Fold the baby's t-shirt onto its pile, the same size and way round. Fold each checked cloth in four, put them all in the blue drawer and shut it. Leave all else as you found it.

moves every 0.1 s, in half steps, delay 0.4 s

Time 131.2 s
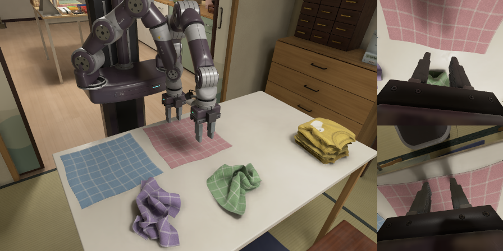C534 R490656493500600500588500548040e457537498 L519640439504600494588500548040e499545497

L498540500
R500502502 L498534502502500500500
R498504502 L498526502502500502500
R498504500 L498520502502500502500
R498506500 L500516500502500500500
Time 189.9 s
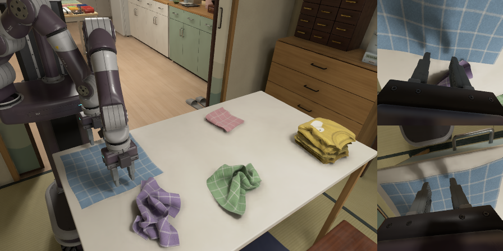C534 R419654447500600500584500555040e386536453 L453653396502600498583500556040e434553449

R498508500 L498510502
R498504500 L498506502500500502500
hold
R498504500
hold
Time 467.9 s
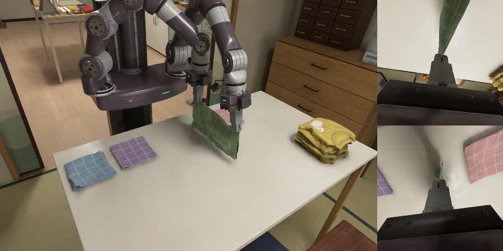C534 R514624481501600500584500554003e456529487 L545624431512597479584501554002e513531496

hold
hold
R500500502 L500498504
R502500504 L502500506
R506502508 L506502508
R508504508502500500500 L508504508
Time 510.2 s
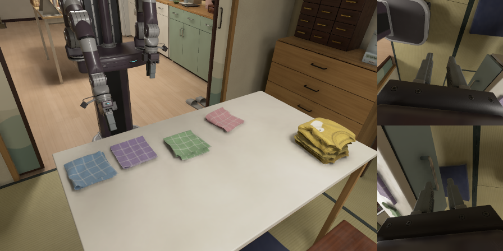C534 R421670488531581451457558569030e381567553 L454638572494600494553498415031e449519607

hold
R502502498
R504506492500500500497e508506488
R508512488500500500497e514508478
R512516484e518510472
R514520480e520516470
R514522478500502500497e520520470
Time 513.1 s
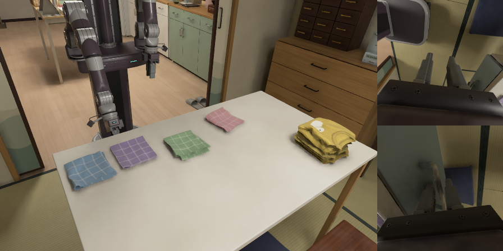C534 R429685475531581450457559569024e390582539 L454638572494600494553498415031e449519607

R498498502500500500492
hold
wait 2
R500498500500500498493
hold
hold
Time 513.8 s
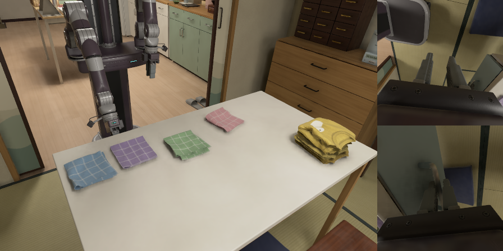C534 R429685475531581450457559569016e390582539 L454638572494600494553498415031e449519607

hold
R498500504500502500495
R498500504502502500495
R498500504502502500495
hold
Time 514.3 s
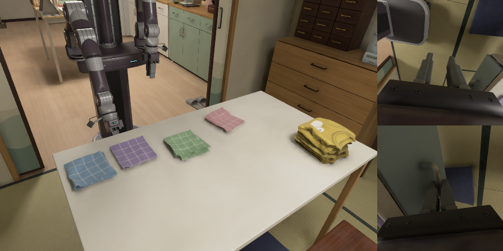C534 R430685475532581450457559568011e390582538 L454638572494600494553498415031e449519607

hold
hold
hold
R496500506
R494500512
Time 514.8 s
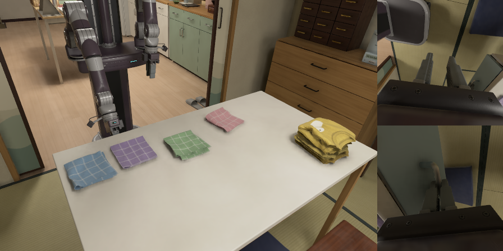C534 R429685475531581450455559567010e390582539 L454638572494600494553498415031e449519607

R488500520
R482500530
R478500536
R478498536
R478498536
R478498536
R480498534
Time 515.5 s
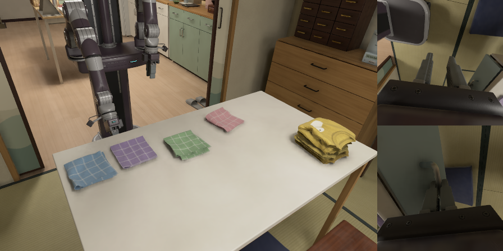C534 R428685477532580449456560567010e389581540 L454638571494600494553498415031e449519607

R482498532
R486498526
R488498522504502500500
hold
hold
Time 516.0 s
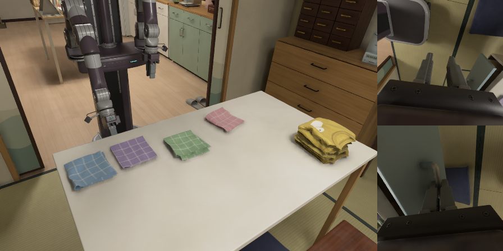C534 R423685484532580449456560567010e387578543 L454638572494600494553498415031e449519607

hold
R492498514
R490498520
R484498526e500488500 Le502502500
R480498532e498486502
R476498538e496486504 Le502500498
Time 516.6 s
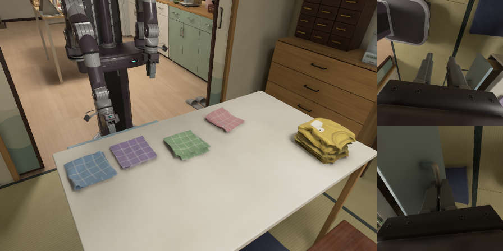C534 R422685486531581450455559567010e386577544 L454638572494600494553498415031e449519607

R474498542e498484504 Le502504498
R470498546e498482504
R470498548e496484506 Le500500498
R467498550e496484504 Le500506500
R465498552e494486504
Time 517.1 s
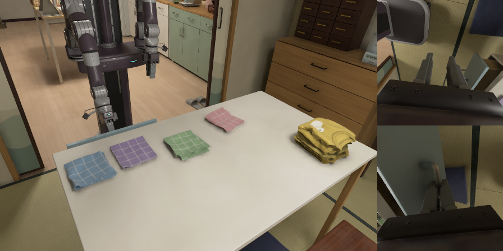C534 R419685491532580450455559567010e386575545 L454638572494600494553498415031e449519607

R465498550e496488502 Le502498494
R467498550e498488500 Le502500498
R470498548e498490498 Le500502502
R472498544e494494502
R474498538e496496500 Le502500498
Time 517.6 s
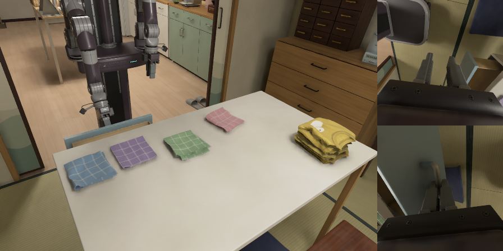C534 R412685502532580450455560567010e385571546 L454638572494600494553498415031e449519607

R478498534e496496498
R482498526e500496494 Le502500498
R486498520e500498494
R490498516e498498498
Re498498500
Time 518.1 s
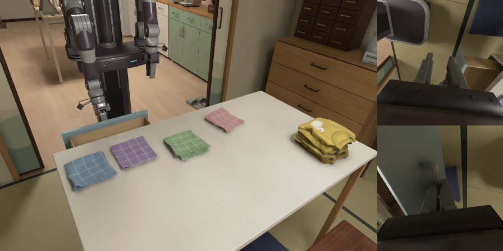C534 R405685512532580450455560567010e384569546 L454638572494600494553498415031e449519607

hold
hold
R490498514
R488498516
R486498520
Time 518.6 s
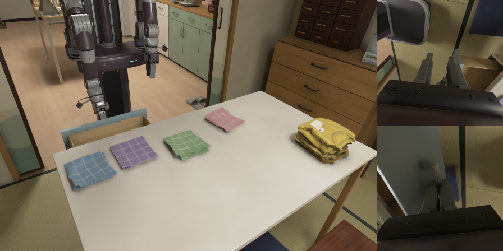C534 R404685514532580450455559567010e384569546 L454638572494600494553498415031e449519606

R484498522
R482498526
R480498528
R480498530
R480498530e502500494 Le500500500
R480498530e502500492
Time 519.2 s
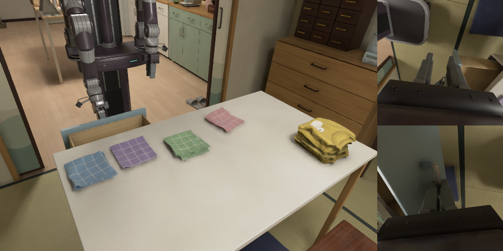C534 R402685517532580450455559567010e383569546 L454638572494600494553498415031e449519607

R480498530e500502494 Le502500500
R482498528e500502498
R484498524
R486498520
R488498518
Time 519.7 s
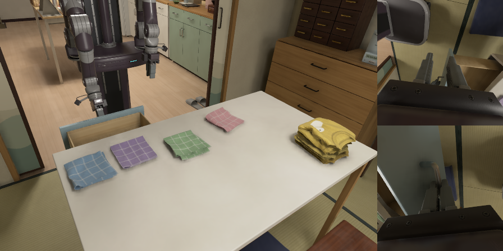C534 R399685522532580450455559567010e383569546 L454638572494600494553498415031e449519607

R490498514
hold
hold
R496498506502504500510
R498498502
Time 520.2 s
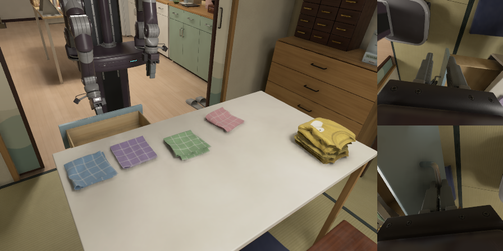C534 R397685525532580450455559567010e383570545 L454638572494600494553498415031e449519607

R498498500
hold
hold
hold
hold
R500498502500500500503
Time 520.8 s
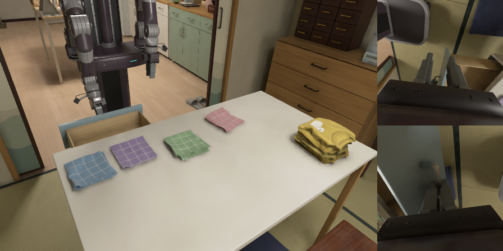C534 R397685525531581450455559567010e383570545 L454638572494600494553498415031e449519606

hold
R500496502
R498492504
R494488508502500500500
R492482512504500500500
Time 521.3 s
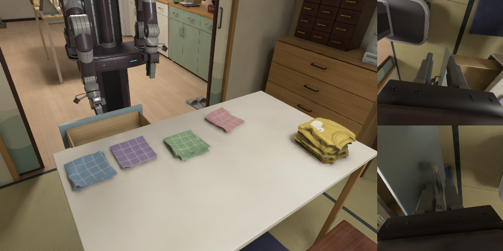C534 R396685525531581450456559568023e383570545 L454638572494600494553498415031e449519606

R490476516504502502500
R492472516504502502500 L502498498
R494470512506500504503 L508498494
R496468506510500506500 L514500490
R500466502512500508500 L518500484498500498500e506510496
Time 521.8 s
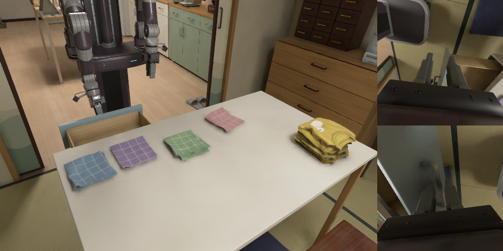C534 R395682527531582452456557569023e382565547 L454638572494600494553498415031e449519606

R502462500516500510500 L524500476498498496500
R504458498520500512500 L530500472498498496503
R506456496522500514500 L536500466
R506456496522500514504 L540502464498500496500
R508458494520500512500 L542502460
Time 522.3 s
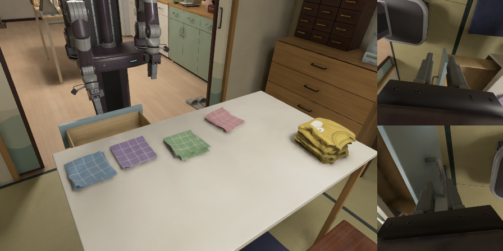C534 R394674529527587457454550573026e381555550 L456638569494600493553497415031e450520605

R508460490518500512503 L544500456498498494500
R510464482514500510500e506468490 L546500454498498494500e508510484
R512468478512498506500e518468468 L546502456496498496503e520520476
R508484486e518480468 L530502474e514512486
R502496496502500502500e514492476 L510500492498500498500e504504496
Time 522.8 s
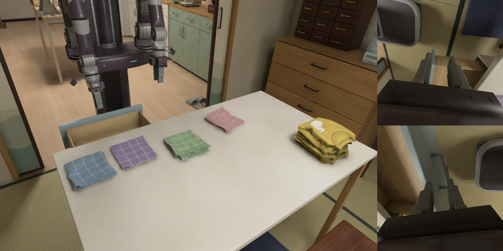C534 R395662528516596475450530581030e379540555 L466638559497600492553495416034e454524600

Re512496482 Le498500502
Re512494480 Le498500502
R500498500e512496478 L498498502e500502502
hold
hold
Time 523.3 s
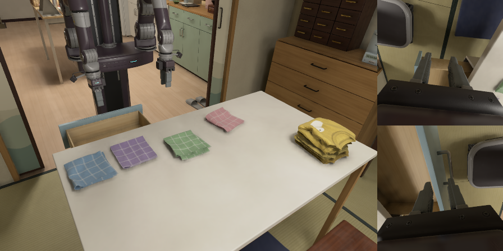C534 R398657524511598484448519583032e382533550 L475639550500600491554492416037e458528595

R500498500500500500503 L502498500
R504492492502500500503 L508498492
R508488484 L516500486500500498500
R508488482504498502500 L520500482
R506486482504498504500 L520498482498500498500
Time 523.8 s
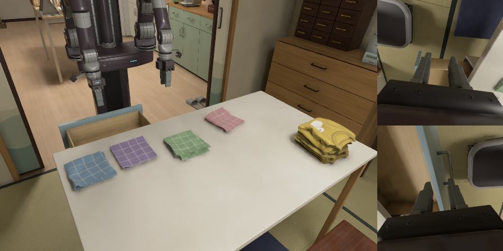C534 R398656524510598484448519583032e384532546 L475639550500600490554492416037e458528596

R508486480504498504500 L520500482498498498503
R520480466506498502500 L530500472498498496500
R529472448510496502503 L542500458
R533468436510496504500 L546502454498500496500
R533470430508496506500 L546502456496498494500
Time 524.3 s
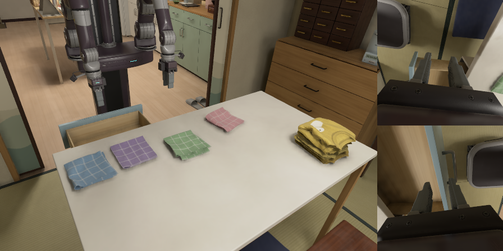C534 R399654520508599486447516583035e384530545 L479639546501600490554491416037e460530593

R531470430506494506500 L544500460
R531472434506494504504 L540500462498498496504
R529476436504496504500 L536500464498498496500
R527480440504496504500 L532500470498500496500
R525482448502496502500 L526498474498500496500
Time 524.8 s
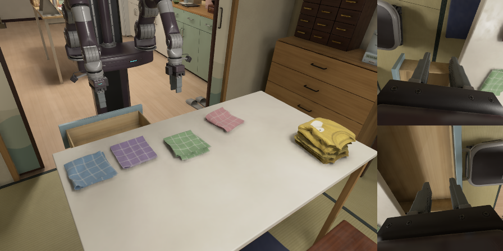C534 R406647505505600494443508582038e385531542 L490640535505599489555488417040e465536587

R520484458502496502500 L522498480
R512488470 L516500488498500498500
R508492480 L508500494498500498500
L502496496
R500498500500500500500
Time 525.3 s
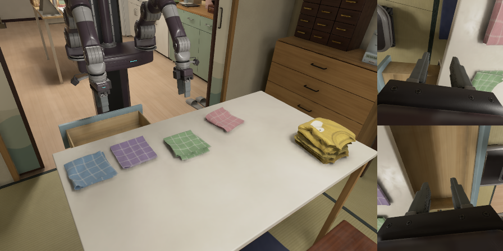C534 R414641488501600499440501580042e388538535 L500640525508599488555486418044e469543582

R500498502 L500498502
hold
hold
hold
B502498500
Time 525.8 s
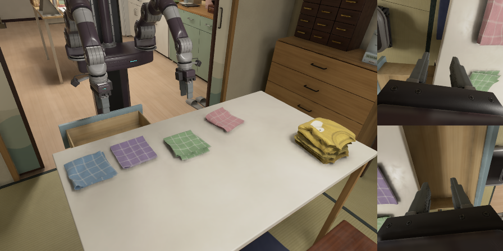C534 R416639483500600500439500579042e389542533 L502640523509599487555484418044e470545581

B509493500
B519484500
B529476500
B536469500
B542464500
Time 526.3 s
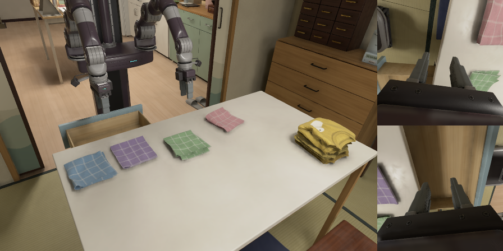C534 R416639482500600500439500579042e389542532 L502640522509599487555484418044e470545581

B546461500
B546461499
B544463499
B540466500
B533471500
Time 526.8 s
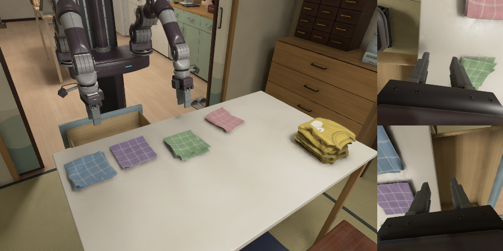C534 R413639458500600500439500579042e386542511 L499640498509599487555484418044e467545559

B525479500
B515488500
hold
hold
hold
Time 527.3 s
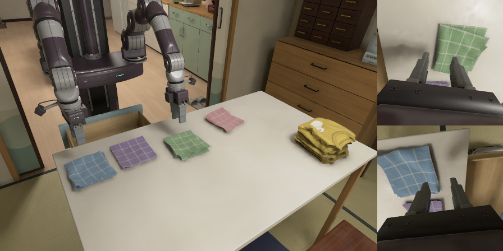C534 R408640429500600500439500579042e381541482 L494641469509599487555485418044e463545530

hold
hold
hold
hold
hold
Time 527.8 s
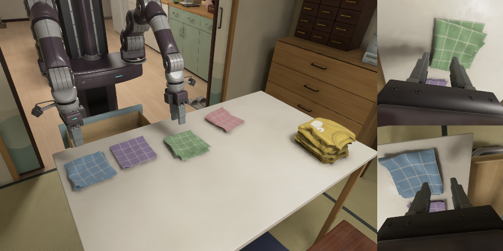C534 R408639427500600500439500579042e381542477 L494640467509599487555484418044e462545525

hold
hold
R500504500 L500504502
R502510500 L498510502502500502500
R504518500498498498500 L498518502504498504500
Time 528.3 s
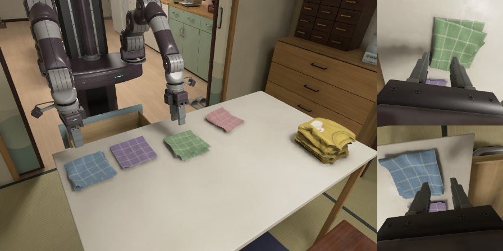C534 R408639427500600500439500579042e381542477 L494640467509599487555484418044e462545525

R506526500 L498524502506498504500
R506532500498498498500 L498528502508498504500
R508536498496498498500 L498532502508498504500
R508536498 L498534502506498504500
R506534498498498498500 L496532502506498504500
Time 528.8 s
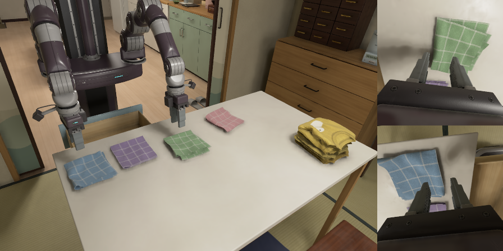C534 R408643426501600499438501579042e382543476 L494644467507599489556487418044e463547524

R504528498 L498528502504498504500
R502524500 L498524502
R500518502 L498518502
R500514502 L498512502500500500500
R498512502 L500510502
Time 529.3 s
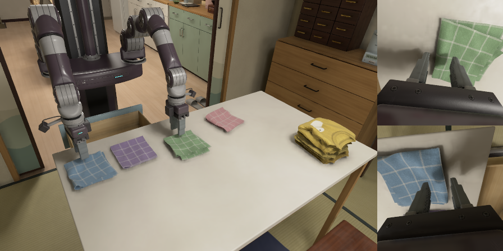C534 R411653425502600498437503577042e384549473 L493653467503600497558495419044e465555519

R500512502 L500512502
R500510502 L500510502
R500508502 L500506502
R498504502 L498504502
R498504502 L498504502
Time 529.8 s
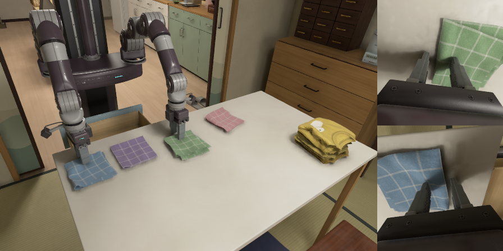C534 R411658425502600498437503577042e385552471 L493657467502600497558496419044e466559518

R500506502500500500500
hold
R498504502
hold
R500504502500500500496 L500502502502500502495
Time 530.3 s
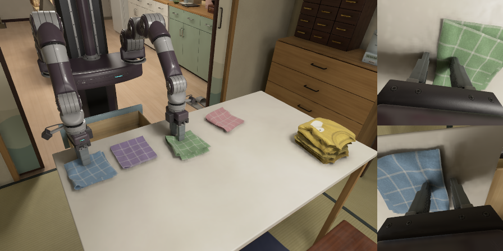C534 R411659425502600497437504577042e385553470 L493659467502600497558496419044e466560517

R500504500 L500502500
R502504498502500502495 L502502498500500500494
R502504498 L502502496
R502504498502500500494 L502502496500500500495
R504504496 L502502496
R502504498500500500495 L502502496502500500494
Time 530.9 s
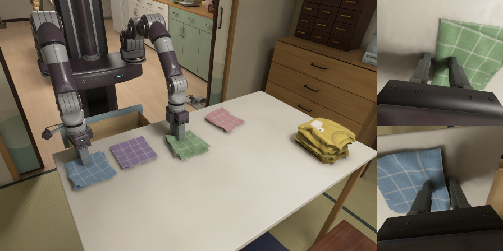C534 R411659425503600496437505577034e386553470 L493659466502600497558496419033e466561517

R504504496 L504502496
R504504498500500502494 L504502496500500500494
R504504496 L504502496
R504504498502500500494 L504502496500500500494
R504504498 L504502496
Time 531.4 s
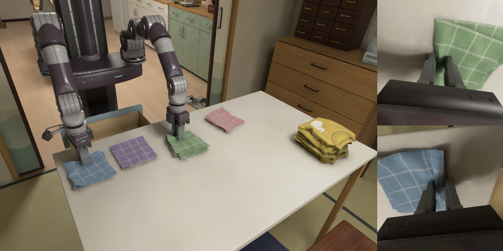C534 R412659424503600497437504577022e386554470 L494659465502600497558496419022e467562517

R504504496500500500496 L502502496500500500496
R504504496 L502502496
R504504498 L504502496
R502504498
R500504500500500500497 L500502500500500500497
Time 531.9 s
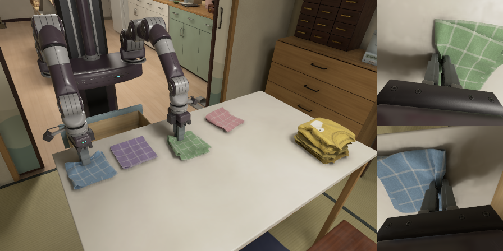C534 R413659423502600497437504578012e386556469 L495659464502600497558496419012e467563516

R500504502500500500492
hold
hold
hold
hold
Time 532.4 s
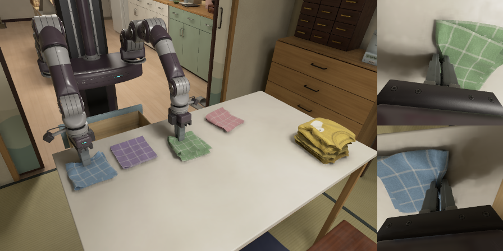C534 R414659422502600497437504577010e387556469 L496659463502600497558496419008e467564516

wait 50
R500500502 L500498502
R500494502 L498494504
R498486504 L496484506
R496476506 L494476506500500500495
R494470506 L494470508
R496468506 L494470510
R496466508 L492466510
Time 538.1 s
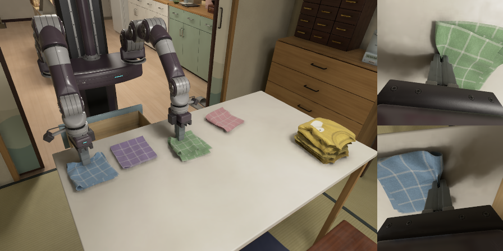C534 R414659422502600497437504577003e387556469 L496658463502600497558496419004e467564516

R496462510 L488464514
R494458514 L486458518500502500500
R492454518502502500500 L482454520
R492450520 L478450522
R492448522500502500500 L476448526500502500500
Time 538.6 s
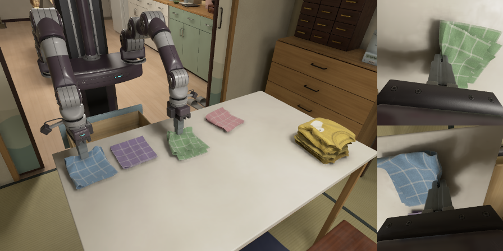C534 R413651423502600497437504577003e385550472 L494651465502600497558496419003e466557519

R492450524500502500500 L474448528
R492452526 L472452528500502500500
R492458526502502500500 L472458526500502500500
R490462528502504500500 L470462526
R492468530500504502500 L466468524
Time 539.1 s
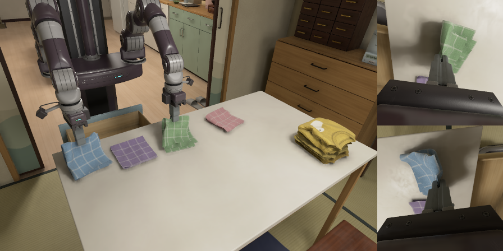C534 R411639427503600497438504578003e382540478 L489639470503600496557495418003e461545525

R494472534 L462472524502502502500
R494474538502502502500 L456474524
R494476542502504500500 L452476522504502502500
R496482542502504500500 L452482522504502502500
R496488540502504502500 L452488520502502504500
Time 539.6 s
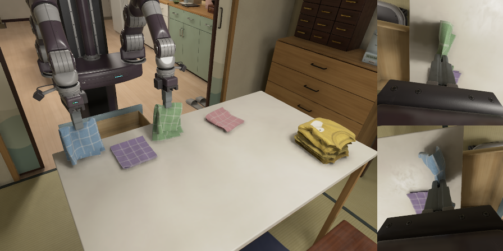C534 R409628434502600497440504580003e378532486 L481628477503600496556495417003e455534533

R496496538 L454496518
R498502540502502500500 L456502518502502502500
R496506542502504500500 L454506520
R496508542 L454508520
R496508542502502500500 L454508520
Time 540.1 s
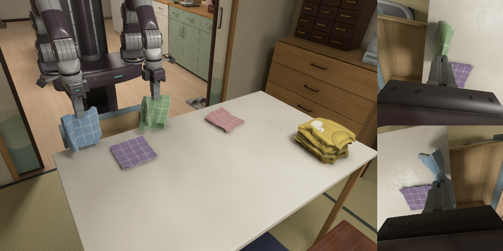C534 R408623445501600498442502582003e376526494 L469623483501600498555498416003e448528538

R496510542502504502500 L454510518502502502500
R498512538 L458512518
R498512536502502500500 L462512516
R498510532 L466510514
R498508526500502500500 L472508512
